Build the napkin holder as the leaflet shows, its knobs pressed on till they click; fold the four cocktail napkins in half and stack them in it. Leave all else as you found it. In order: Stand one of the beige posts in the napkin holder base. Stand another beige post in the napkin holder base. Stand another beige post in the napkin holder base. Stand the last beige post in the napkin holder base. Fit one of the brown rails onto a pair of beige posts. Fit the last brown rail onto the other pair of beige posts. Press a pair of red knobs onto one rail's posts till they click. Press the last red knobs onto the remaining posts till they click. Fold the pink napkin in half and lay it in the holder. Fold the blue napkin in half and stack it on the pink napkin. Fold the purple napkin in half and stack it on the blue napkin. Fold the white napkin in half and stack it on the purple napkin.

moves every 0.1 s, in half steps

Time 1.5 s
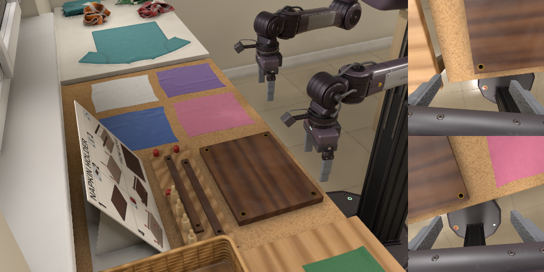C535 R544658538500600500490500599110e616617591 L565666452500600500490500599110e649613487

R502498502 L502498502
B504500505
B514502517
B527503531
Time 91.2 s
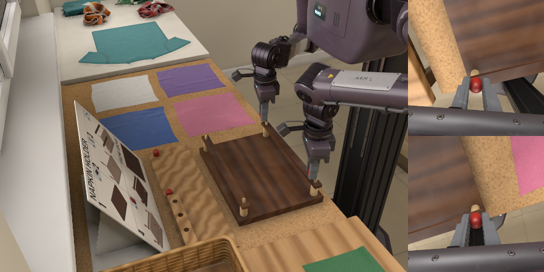C535 R542677527500600500493500600019e589641602 L565678456500600500502500600019e599583396

R514504500 L514502500
R512504502 L514504500
R508504502 L510504500
R506504502 L506504502
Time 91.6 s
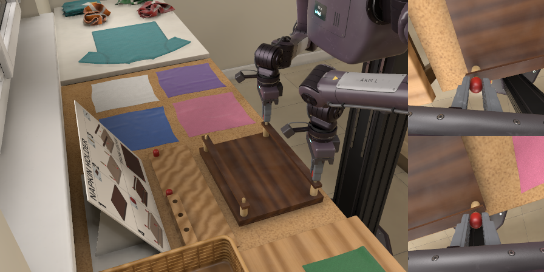C535 R544678527500600500493500600019e589641603 L567678455500600500502500600019e601583396

R504504500 L504504502
R502506500 L502504502
R500506502 L500504502
R502506504 L500506502
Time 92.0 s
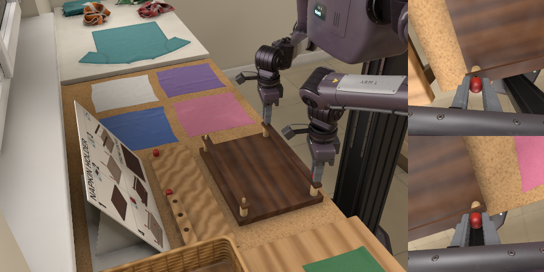C535 R544679527500600500493500600019e590641603 L568680456500600500502500600019e601584396

R502506502 L502506502
R502506502 L502504502
R500506502 L502504502
R500504502 L502504502
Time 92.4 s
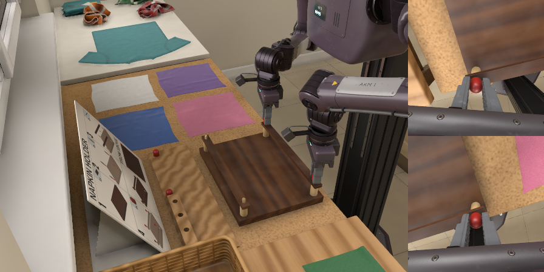C535 R544681527500600500493500600019e590640603 L568681456500600500502500600019e601584396

R502502502
L500500502
hold
hold
R500500502 L502500502
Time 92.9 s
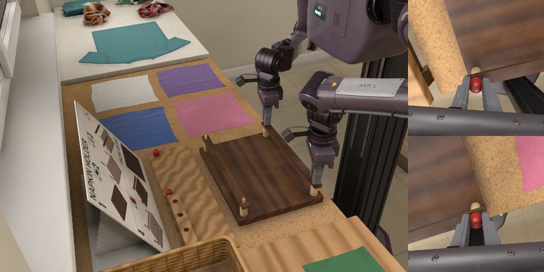C535 R544681527500600500493500600019e590640604 L568682456500600500502500600019e601585396

R500504502 L502504502
R502506500 L502506502
R502504502 L500506502
R502506502 L500506502
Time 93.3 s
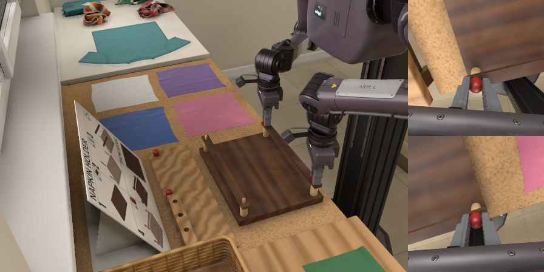C535 R544682527500600500493500600019e590640603 L568682456500600500502500600019e601585396

R502508502 L500508500
R502512502 L500512500
R500514502 L502514500
R502514502 L502514500
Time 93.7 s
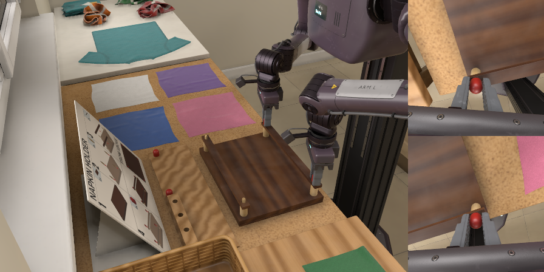C535 R544682527500600500493500600019e590640603 L568683456500600500502500600020e601585396

R502514502
hold
hold
hold
R502506502 L502506500
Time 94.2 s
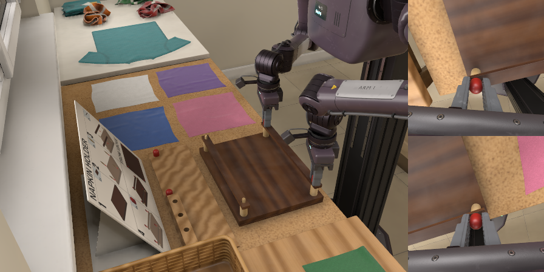C535 R544683527500600500493500600019e590640603 L568683456500600500502500600019e601585396

R502502502 L502504500
R502500502 L502500500
R502498502 L502498502
R502494502 L502494502
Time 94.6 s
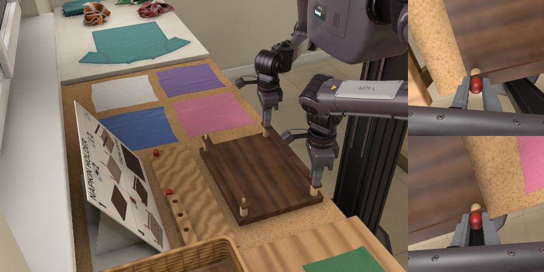C535 R544683527500600500493500600019e590641603 L567683456500600500502500600019e601585396

R502492502
L502496500
hold
L500498502
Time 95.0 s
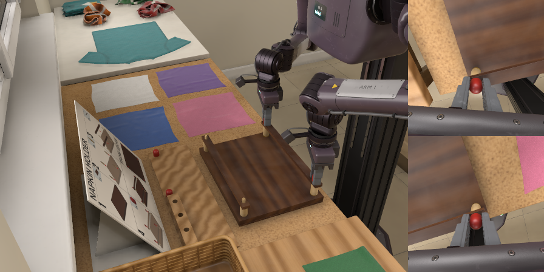C535 R544682527500600500493500600019e590641603 L568682456500600500502500600019e601585396

hold
hold
R502502502 L502502502
R502504502 L502504502
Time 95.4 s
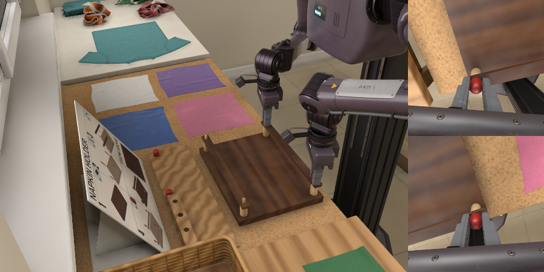C535 R544682527500600500493500600019e590640603 L567682456500600500502500600019e601585396

R502506502 L502504502
R502506502500500500515 L502504502500500500515
hold
hold
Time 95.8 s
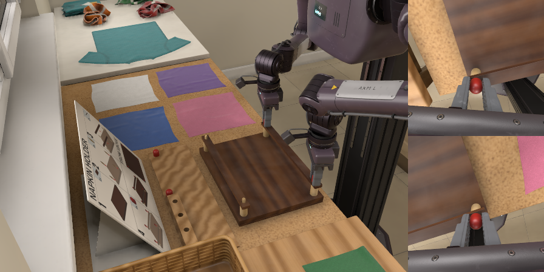C535 R544683527500600500493500600019e590640603 L568683456500600500502500600019e601585396

R500502502
L500502500
hold
hold
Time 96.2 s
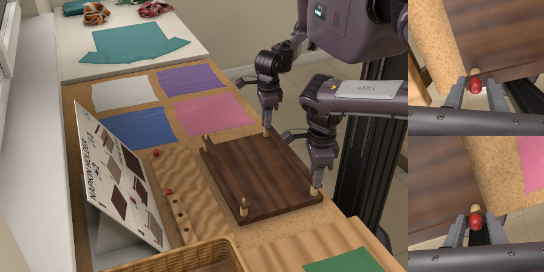C535 R544683527500600500493500600033e590640603 L568683456500600500502500600034e601585396

R502492502 L502494500
R502486502 L502488500
R502488502 L502488500
hold
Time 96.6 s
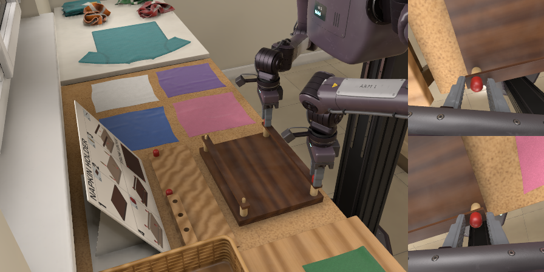C535 R544681527500600500493500600034e590640603 L568682455500600500502500600034e602585396

hold
hold
hold
R500486500 L500484502
R498472500 L496468504500502500500
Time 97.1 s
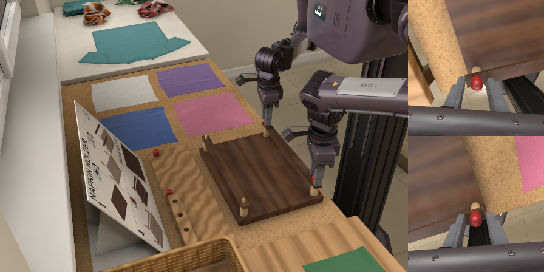C535 R544680527500600500493500600034e590641603 L568680455500600500502500600034e602584396

R490470500500506500500 L482466503498508500500
R474474499500512500500 L464472505498514500500e462488505
R444480496500516500500 L436480508500520500500e442488512
R422488494500520500500 L414488512500526500500e425486518
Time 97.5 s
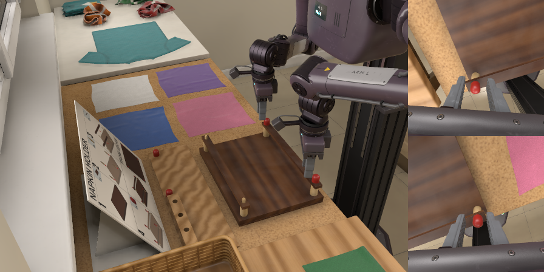C535 R540674527500600501499499600034e586643598 L562674456500600500510500599034e594582397

R418496492500520500500 L410494513500530500500e421480524
R422500492500516500500 L418496512500534500500e431482526
R426498492500514500500 L424498512500534500500
R426498490500516502500 L426498512500534500500
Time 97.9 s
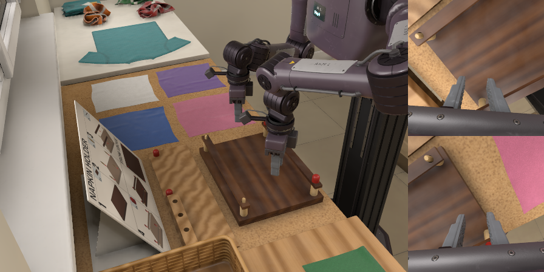C535 R519674524501600500515499599034e578647586 L540673459500600500537500593034e579578402

R424498490500516502500 L424498512500534502500
R424500490500514502500 L424498512500534502500
R426500488500514500500 L426498512500534500500
R426498488498514500500 L424496510498534500500
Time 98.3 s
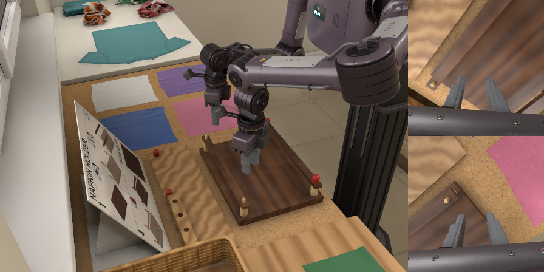C535 R502674521501600501526499596034e567647576 L522673461501600500560499580034e567578410

R424498488498514502500 L422496510500532502500e447488544
R424498488500514502500 L422498510500532502500
R426498488500510502500 L420500508500530502500
R426500486500504502500 L416500508500528502500
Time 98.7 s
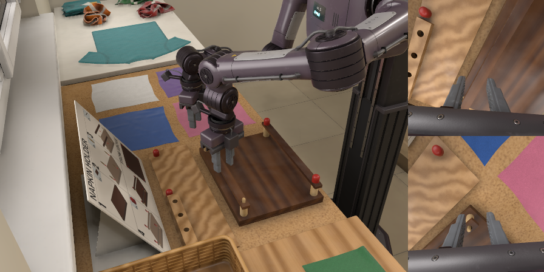C535 R485674518501600500536499593034e556644567 L504673463500600500578500562034e557576419

R424500488500502502500 L416500506500526502500
R426500488 L416502506500524500500
R426502488 L414504506498524500500
R428502488 L414504504498522502500
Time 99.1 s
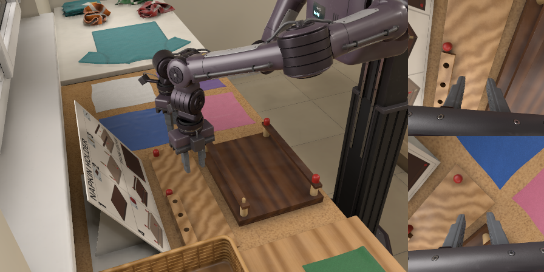C535 R469674515501600500536499593034e544637559 L487674463501600500588499548034e546577435

R436500490 L422504502500520502500
R446500490 L436504502500516502497e467518611
R462500493 L454502501500512502500e479526607
R476498497 L468498501500508502500e491534598
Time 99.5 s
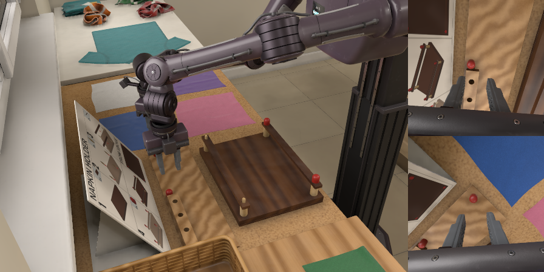C535 R454675513501600500536499593034e535630554 L468675464501600500594499534034e539580457

R490498500 L488496502500504502500e496526562
hold
R502498498 L508498496
hold
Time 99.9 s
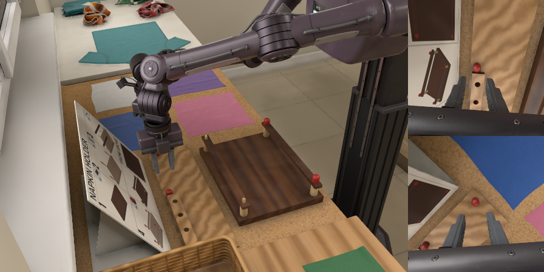C535 R453675512500600500536500593034e534628553 L466675464500600500595500532031e539583465

hold
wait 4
R504498500
hold
hold
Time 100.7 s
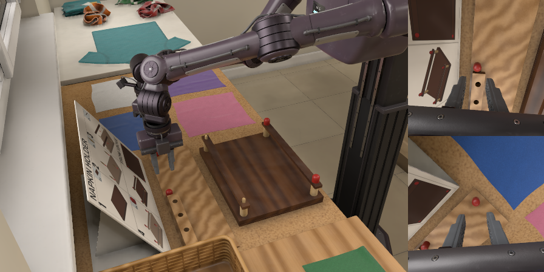C535 R453675512500600500536500593034e534628553 L466675464500600500595500532031e539583465

L510498500
R504508500e494506496 L510508500e500514502
R504526500e494524496 L510526500e500532502
R502540500e494534496 L508540498e500546506
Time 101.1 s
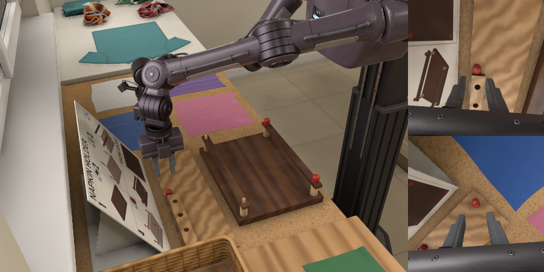C535 R453680512500600500536500593034e534632553 L466680464500600500595500532031e539586464

R502546500e494536496 L508544498e502552512
R502546500e496534496 L508544500e502552512
R504538500e494532496 L508538502e502544506
R504526500e492532496 L508524500e500534498
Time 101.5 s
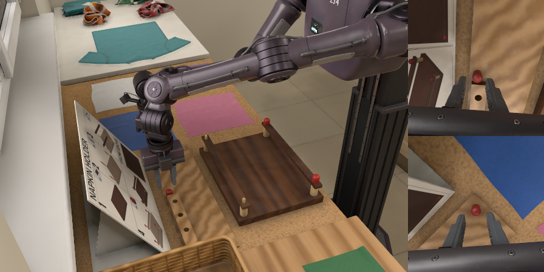C535 R453690512500600500536500593034e534641553 L466690464500600500595500532031e539596466

Re492518498 Le498518496
hold
hold
hold
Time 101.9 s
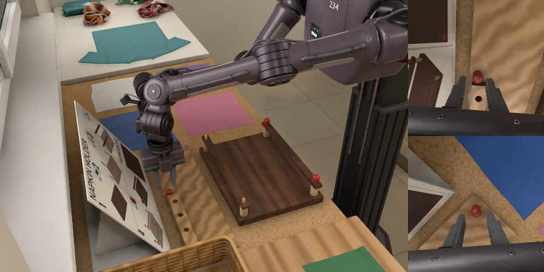C535 R453690512500600500536500593034e534644553 L466690464500600500595500532031e539598464

hold
R502506502 L510508500
R502514502 L512516500
R502518502 L514518500
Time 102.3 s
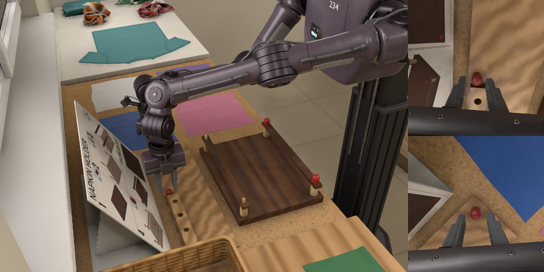C535 R453692512500600500536500593034e534644553 L466693464500600500595500532031e539599465

R502514500 L512514500
R502508500 L510506500
L510500500
hold
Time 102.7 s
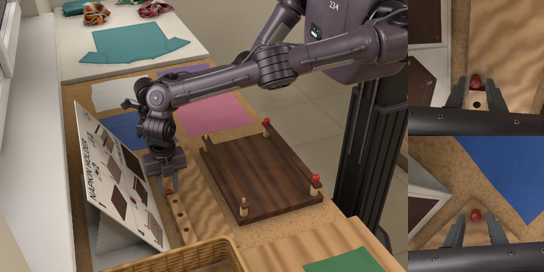C535 R453694512500600500536500593034e534644553 L467694464500600500595500532031e539601465

hold
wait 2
R504502500 L508502498
R504506500 L508506498
R502510500 L508510500
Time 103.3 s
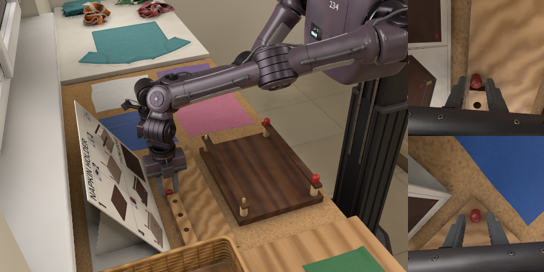C535 R453695512500600500536500593034e534644553 L467695464500600500595500532031e539602466

R502514500 L508512500
R504512500 L508510500e502508502
R504508500 L508506500e500502498
L508502498
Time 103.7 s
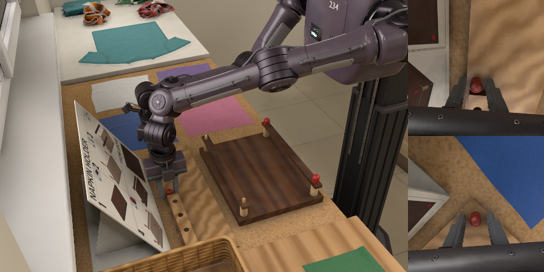C535 R453698512500600500536500593034e534644553 L466698464500600500595500532031e540603466

hold
hold
R502498500500500500466 L508496500500500500469
hold
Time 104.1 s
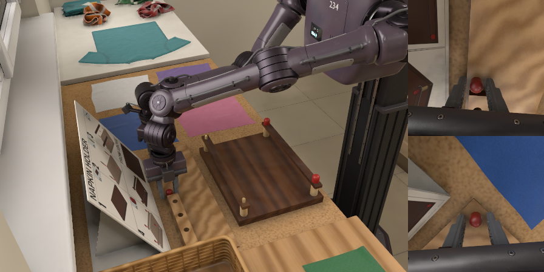C535 R453698512500600500536500593034e534644553 L466698464500600500595500532031e540603467

hold
hold
L510498500
hold
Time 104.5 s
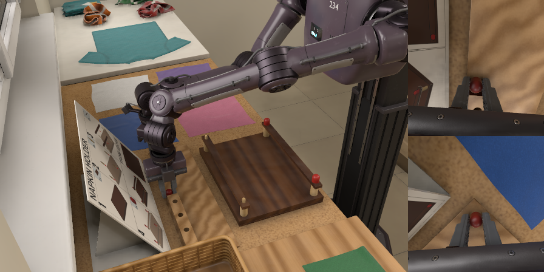C535 R453698512500600500536500593019e534644553 L466698464500600500595500532019e540603466

hold
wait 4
L508496500
R502488500e494484498 L508486500e500492502
R502472500e494468498 L508470500e500476502
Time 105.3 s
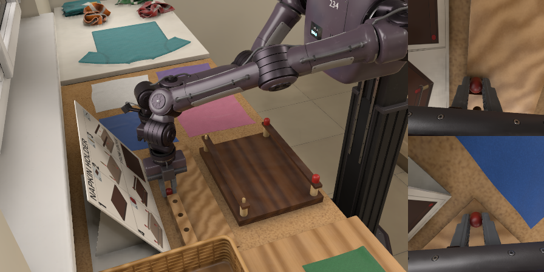C535 R453697512500600500536500593019e534643553 L467698464500600500595500532019e540602466

R504456502e494456496 L508456498e500464500
R504450502e494454496 L510448500e500458498
R504452500e494454498 L510450500e500458498
R502458500e494454496 L510458500e500464502
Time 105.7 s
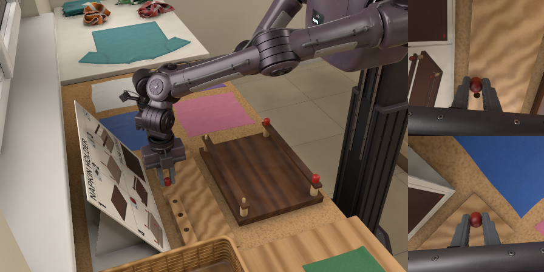C535 R453686512500600500536500593019e534635553 L467686464500600500595500532019e539592465

R502468500e494454496 L508468500e502476510
Re494466496 L508482500e504490514
Le502502510
R504498502
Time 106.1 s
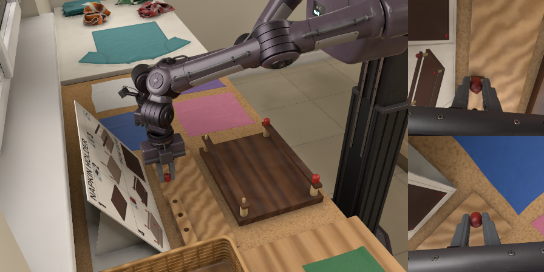C535 R453683512500600500536500593019e534629553 L467683464500600500595500532019e540588466

hold
R502496500
L510496498
R510492500 L522494493500494502500
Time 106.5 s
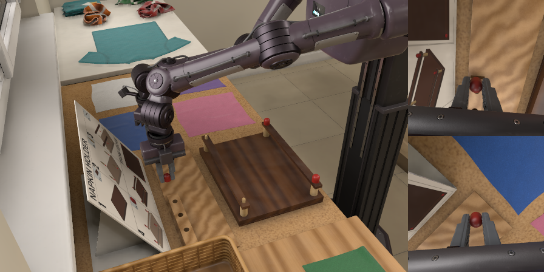C535 R453683512500600500536500593019e534629553 L467683464500600500595500532019e540588466

R520488501 L534490485500488500500
R532484499500498500500 L549480477500482500500
R540480497 L563476474500476500500
R548478499500496500500 L571472468500472500500
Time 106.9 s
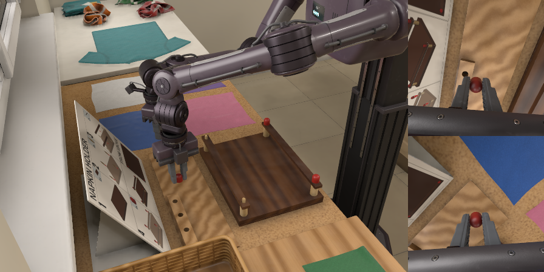C535 R460679512500600500535500594019e539633555 L477679458499600500588501547019e543581443

R554480500 L577476466500468498500
R556484502500498498500 L577482466502464498500
R556488502500496498500 L575488468502464500500
R558492500500496500500 L573496468500464500500
